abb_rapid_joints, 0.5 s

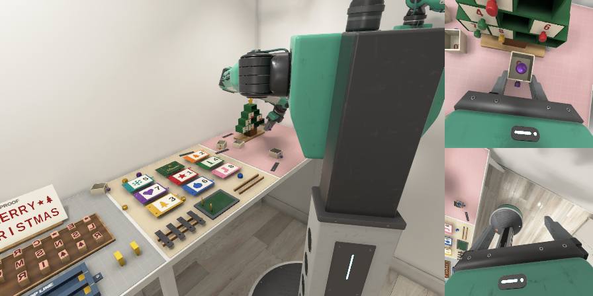R joints 129 58 -108 112 -65 98 -128, 493 -305 1244, 0 0 -100, 0 -100 0, 110. L joints 80 23 -108 73 58 -78 116, 726 222 853, 27 42 -87, 83 -56 -1, 47. Torso joints 697. Base. Camera -631 201 1366, 88 20 -43, 20 -98 -6
T_ROB_R: MoveAbsJ [129.5,58.4,-107.7,112.1,-65.4,97.7,-127.9], vmax, fine, tool0;
T_ROB_R: g_MoveTo 110.0;
T_ROB_L: MoveAbsJ [79.8,23.3,-107.6,72.7,58.0,-78.2,116.4], vmax, fine, tool0;
T_ROB_L: g_MoveTo 46.8;
Set_torso [697.3];
Set_base [0.0,0.0,0.0];

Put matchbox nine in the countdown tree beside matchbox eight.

T_ROB_R: MoveAbsJ [129.5,58.4,-107.7,112.0,-65.3,97.7,-127.9], vmax, fine, tool0;
T_ROB_L: MoveAbsJ [79.6,23.3,-107.3,70.4,57.9,-76.9,113.6], vmax, fine, tool0;
T_ROB_L: g_MoveTo 43.7;
Set_base [0.1,-0.1,0.0];
